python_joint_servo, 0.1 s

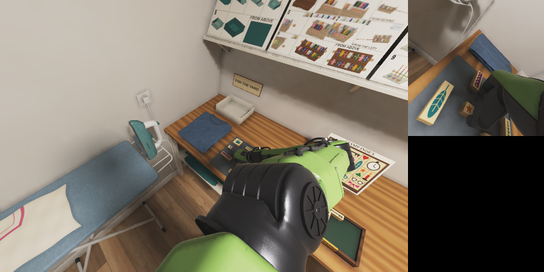R joints -47 59 81 -8 59, 215 -559 53, -6 -18 -98, 99 -16 -3, 19, tips 15 23 125, 15 71 126, 6 44 74, -10 40 66. Torso joints 856. Base. Head -52 49. Camera 98 -62 829, 41 -52 -75, -78 -62 0
arm.servo_j([-0.825, 1.029, 1.422, -0.134, 1.029])
arm.gripper.move(0.019)
arm.move_thumb(0.015, 0.023, 0.125)
arm.move_index(0.015, 0.071, 0.126)
arm.move_middle(0.006, 0.044, 0.074)
arm.move_ring(-0.010, 0.040, 0.066)
torso.move(0.856)
base.move(0.000, 0.000, 0.000)
head.move(-0.901, 0.851)

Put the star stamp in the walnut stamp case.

arm.servo_j([-0.762, 0.955, 1.357, -0.096, 0.943])
arm.move_thumb(0.015, 0.024, 0.125)
base.move(0.000, 0.000, 0.001)
head.move(-0.898, 0.851)
